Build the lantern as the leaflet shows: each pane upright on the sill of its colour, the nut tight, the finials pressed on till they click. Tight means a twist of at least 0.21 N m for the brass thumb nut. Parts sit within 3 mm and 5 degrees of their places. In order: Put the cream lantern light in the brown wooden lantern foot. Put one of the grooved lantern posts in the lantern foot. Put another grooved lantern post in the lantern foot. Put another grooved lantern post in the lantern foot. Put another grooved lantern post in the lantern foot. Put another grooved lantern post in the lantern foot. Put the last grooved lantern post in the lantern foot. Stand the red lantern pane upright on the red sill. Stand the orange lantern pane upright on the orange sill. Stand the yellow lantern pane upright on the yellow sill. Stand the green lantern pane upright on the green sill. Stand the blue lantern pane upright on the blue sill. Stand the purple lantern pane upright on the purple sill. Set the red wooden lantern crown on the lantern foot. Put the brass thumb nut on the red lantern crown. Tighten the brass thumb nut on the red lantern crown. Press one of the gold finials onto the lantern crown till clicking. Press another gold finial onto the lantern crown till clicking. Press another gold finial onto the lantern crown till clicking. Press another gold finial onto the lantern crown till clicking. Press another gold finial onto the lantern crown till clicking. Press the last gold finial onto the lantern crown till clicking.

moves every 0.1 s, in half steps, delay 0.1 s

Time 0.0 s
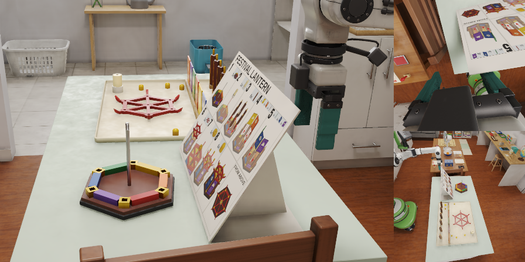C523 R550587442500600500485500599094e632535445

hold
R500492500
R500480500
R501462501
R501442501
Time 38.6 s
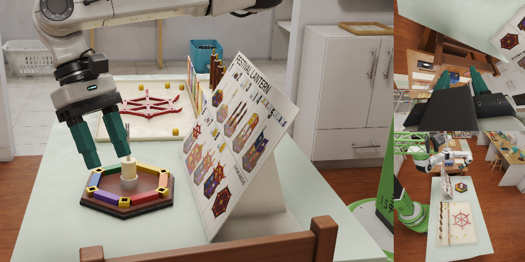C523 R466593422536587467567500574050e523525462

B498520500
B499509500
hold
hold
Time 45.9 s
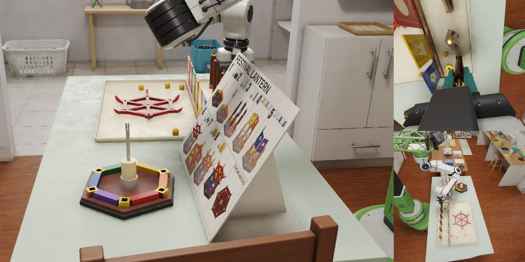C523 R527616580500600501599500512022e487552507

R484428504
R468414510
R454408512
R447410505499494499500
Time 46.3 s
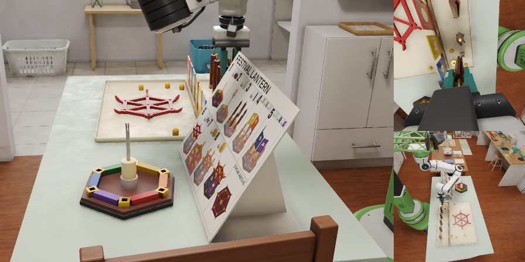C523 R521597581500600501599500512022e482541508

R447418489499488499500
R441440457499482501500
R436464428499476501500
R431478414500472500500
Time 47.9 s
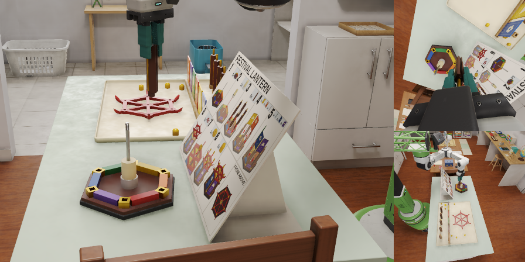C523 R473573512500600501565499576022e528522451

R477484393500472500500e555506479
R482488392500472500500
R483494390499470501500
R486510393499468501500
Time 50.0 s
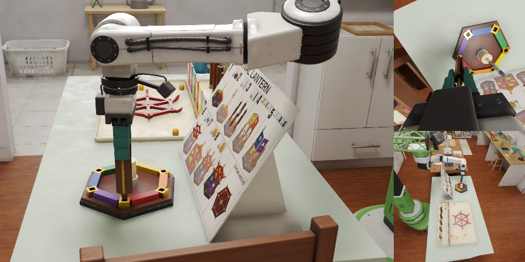C523 R464610465500600500497500600022e545543451

R500516500
R500520500
R500512500
hold
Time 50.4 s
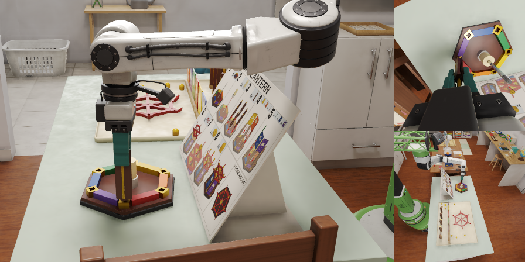C523 R464614465500600499497501600022e545545452

hold
R500500500500500500517
hold
hold
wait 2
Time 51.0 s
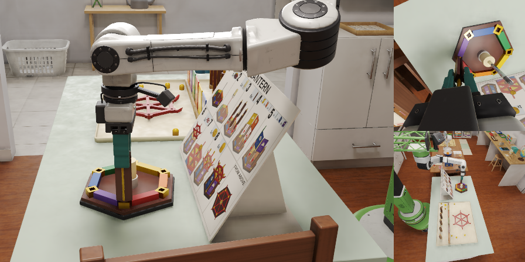C523 R464614465500600499497501600028e545545452

hold
hold
hold
R500484500
R500464500
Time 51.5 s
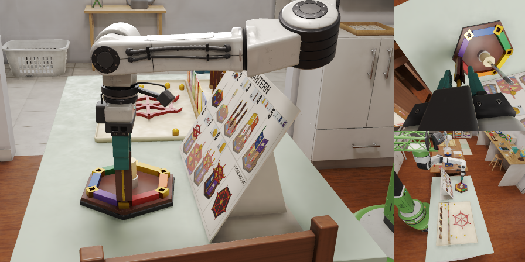C523 R464614465500600499497501600039e545545452

R500444503500506500500e499466487
R501432510500512500500e498458486
R507424531500522500500
R512426557501532499500
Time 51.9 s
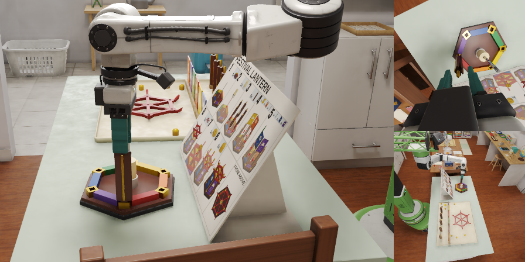C523 R464604466499600499501501600039e545539450

R517444580501536499500
R519464597500534500500e479484501
R520480604500532500500e470492506
R521492606501530499500e466500510
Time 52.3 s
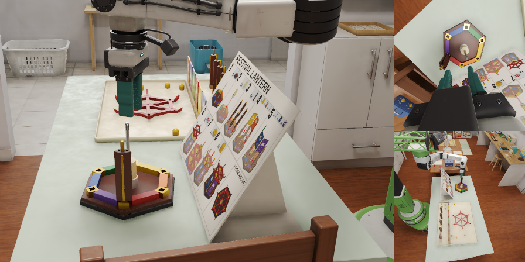C523 R467592482499600499525501597039e543534449

R521502608501528499500
R523506607500528500500
R524508606500528500500
R528508604501528499500
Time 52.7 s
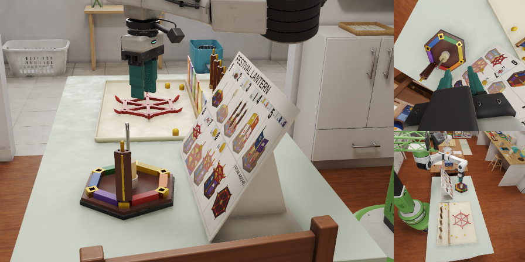C523 R473591507499600499548501588039e533536453

R531508605501526499500e444514530
R536508603500526500500e438510536
R538508603500528500500e436514540
R541508601501528499500e436518546
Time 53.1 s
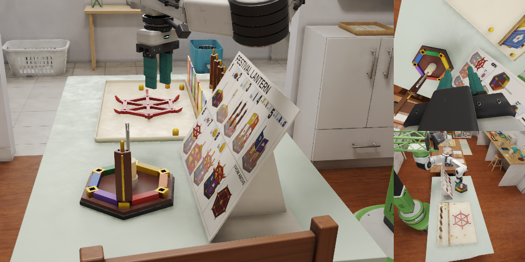C523 R479593527500600499563501578039e523538458

R544506598501528499500e436518551
R549506597500528500500e434520558
R554508594500526500500e435520565
R557508594501526499500
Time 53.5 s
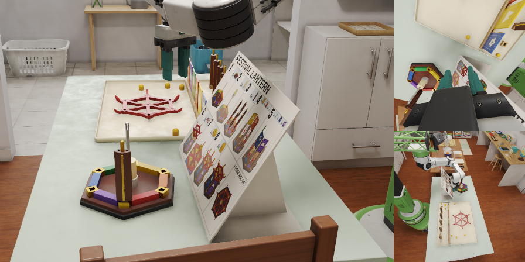C523 R488595548500600499578501563039e509542469

R560508592501526499500
R563508589500528500500e431504588
R565508587500528500500e427488598
R566508586500526500500e438500607
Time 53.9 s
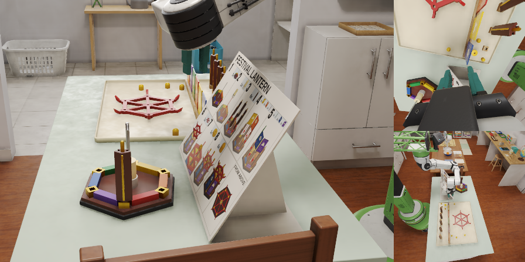C523 R501597568500600499589500546039e495546486

R566510586501526499500e455518613
R567510585501528499500
R563514580501528499500
R557516573500526500500
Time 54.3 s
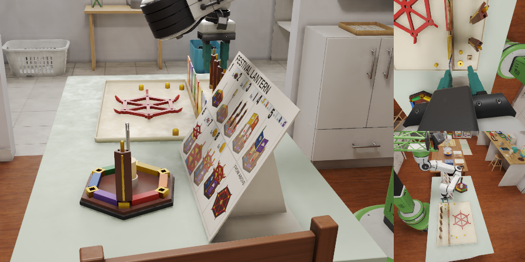C523 R516599586500600499596500528039e484548511

R542518554500520500500
R526518534503514500500
R511512515
R504504504500502500500
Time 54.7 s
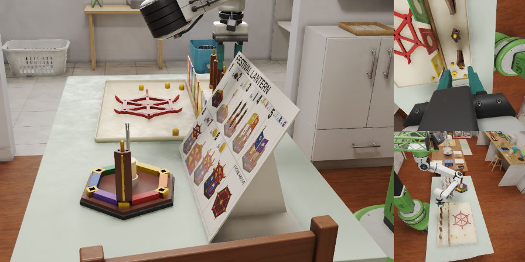C523 R525603598500600500599500513039e482552528

hold
hold
R499514499
R499532499
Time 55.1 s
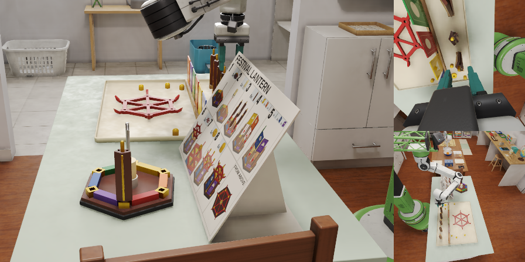C523 R525603599500600500599500512039e482552529

R499548499500498500500
R500554497
R501550499e508516488
R500538500e505510493
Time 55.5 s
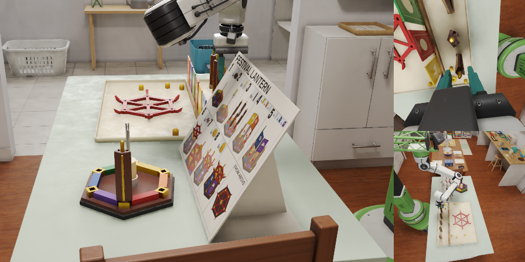C523 R525613598500600499599500512039e485556526

R500520500e503506494
R500506500e502502496
Re500500497
R500500500500500500461
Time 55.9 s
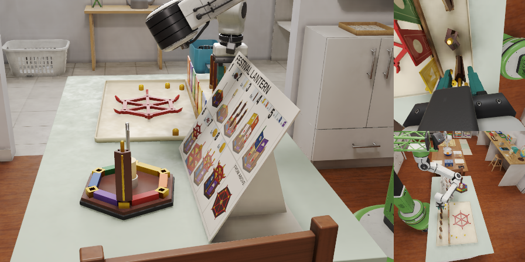C523 R525618598500600500599500512039e486557526

hold
hold
hold
hold
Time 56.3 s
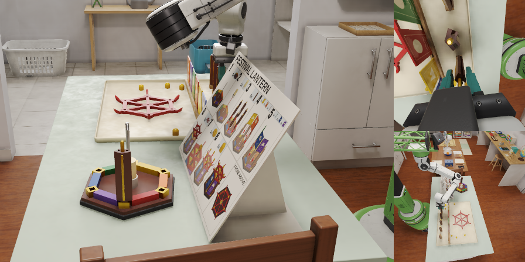C523 R525618598500600500599500512027e486557526

hold
hold
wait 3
R500484500
R500466500
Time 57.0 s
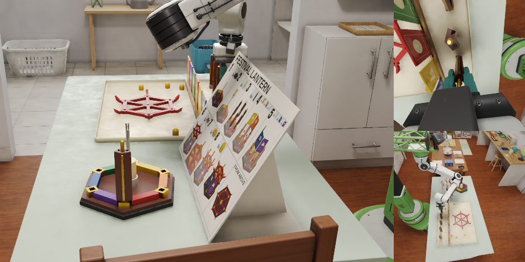C523 R525618598500600500599500512022e486557526

R499446499501498501500
R496430496501496501500
R488414487500494500500e476456498
R477406478499492499500e464422487
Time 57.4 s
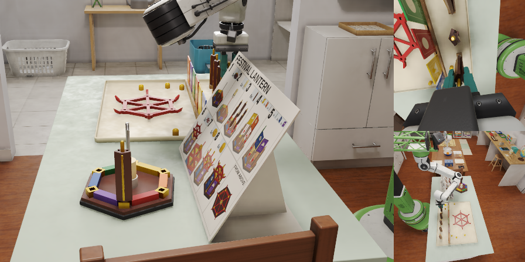C523 R524607598499600501599500514022e484554526

R460412463499490499500e470416459
R447428448500490500500e490434427
R436450437500490500500
R429470429500490500500
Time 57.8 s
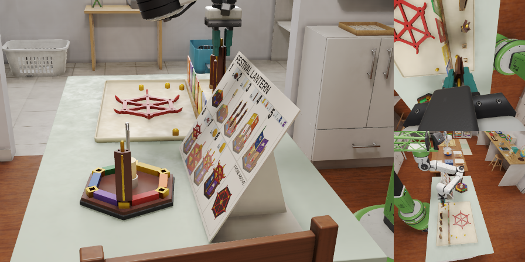C523 R517589590500600500598500520022e478539517

R425490425500492500500
R422502425500492500500
R424510423497492500500
R427512424499492501500e550484413
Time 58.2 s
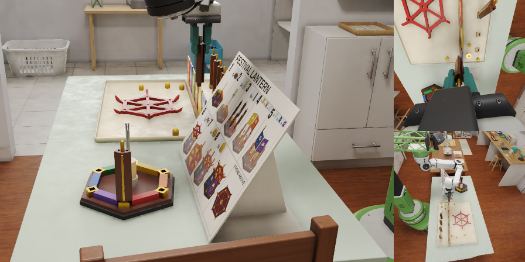C523 R501586575500600501596500527022e486534493

R430514421500494500500e553482419
R431514417500494500500
R433514415500492500500
R435514415499492501500
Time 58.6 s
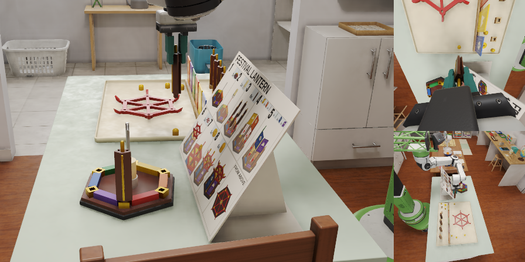C523 R485589558501600500595499532022e497531476

R440514411499492501500
R444514410499492501500
R447514407500494500500
R448514406500494500500
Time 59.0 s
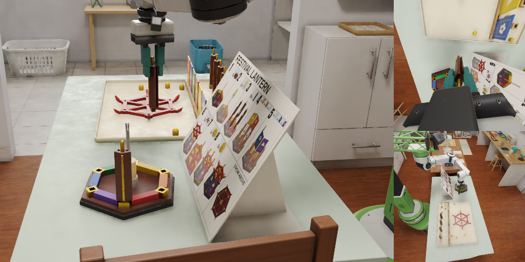C523 R472592539500600500593500537022e508530465

R454514403499492501500
R457514403499492501500
R460514401499494501500
R464514400500494500500
